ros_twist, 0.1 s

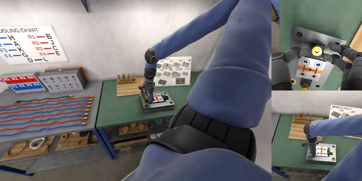R 437 -503 65, 0 0 -100, 93 -37 0, 40, tips 0 -28 159, 15 43 161, -15 26 160. Base. Head -44 40. Camera 115 -66 608, 55 -52 -65, -69 -72 0

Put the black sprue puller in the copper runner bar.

twist: {linear: {x: -0.003, y: 0.004, z: 0.006}, angular: {x: 0.00, y: 0.00, z: 0.00}}
gripper: {position: 0.036}
thumb: {thumb_x: 0.000, thumb_y: 0.000, thumb_z: 0.000}
index: {index_x: 0.000, index_y: -0.093, index_z: -0.014}
middle: {middle_x: 0.000, middle_y: 0.000, middle_z: 0.000}
cmd_vel: {linear: {x: 0.000, y: 0.000}, angular: {z: 0.00}}
head: {pan: 0.00, tilt: 0.00}
